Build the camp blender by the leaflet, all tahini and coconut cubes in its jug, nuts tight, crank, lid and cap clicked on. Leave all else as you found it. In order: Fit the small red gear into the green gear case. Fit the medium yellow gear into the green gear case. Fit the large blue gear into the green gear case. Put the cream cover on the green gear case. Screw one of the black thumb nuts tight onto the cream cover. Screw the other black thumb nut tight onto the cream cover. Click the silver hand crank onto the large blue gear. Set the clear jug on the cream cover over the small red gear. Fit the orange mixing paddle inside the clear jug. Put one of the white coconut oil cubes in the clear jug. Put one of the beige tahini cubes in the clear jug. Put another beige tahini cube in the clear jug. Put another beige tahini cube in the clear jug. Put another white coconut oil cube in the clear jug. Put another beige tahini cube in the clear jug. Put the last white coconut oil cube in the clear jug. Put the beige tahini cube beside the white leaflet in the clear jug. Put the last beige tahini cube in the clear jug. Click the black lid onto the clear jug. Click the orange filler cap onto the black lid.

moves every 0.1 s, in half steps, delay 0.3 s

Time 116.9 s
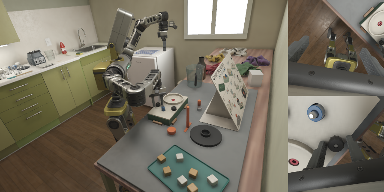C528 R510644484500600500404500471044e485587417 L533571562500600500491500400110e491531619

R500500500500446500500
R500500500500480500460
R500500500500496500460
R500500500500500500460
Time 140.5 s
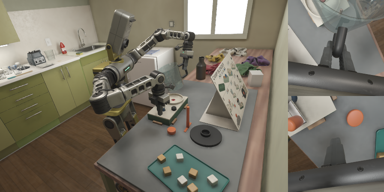C528 R511630438500600500567500426000e447585406 L560604527480596479464513592015e527550596

L474540479495448529500
L483532488497464522500
L491522494497480512500e508522514
L496510498
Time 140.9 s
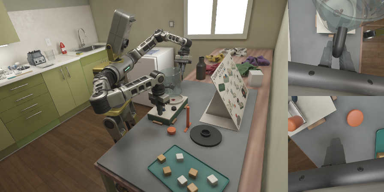C528 R511630438500600500567500426000e447585406 L554611523474590464426505567015e527552601

hold
hold
L500504500497500502500
L500510500
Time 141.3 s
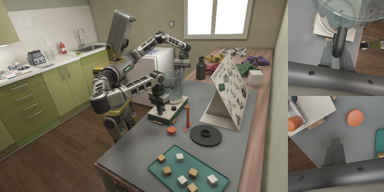C528 R511630438500600500567500426000e447585406 L552616521473587459417500556015e528556604

L498520501497500502500
L498526501
L500524500
L500518500
L500508500498502501500
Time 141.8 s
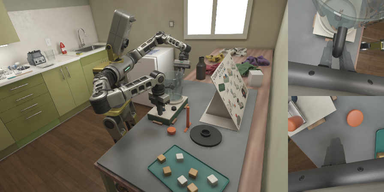C528 R511630438500600500567500426000e447585406 L552618521472587458417500556015e529557604

hold
hold
R513488500500500500536 L498500501500500500518
R530474500 L498498501
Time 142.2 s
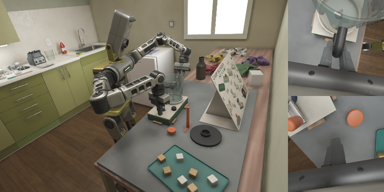C528 R511630438500600500567500425000e447585406 L552622521472586458417500556015e530559604

R554456502 L501484502
R577442502 L501466502
R592438502 L502440503
R597442502500502500500 L503426510
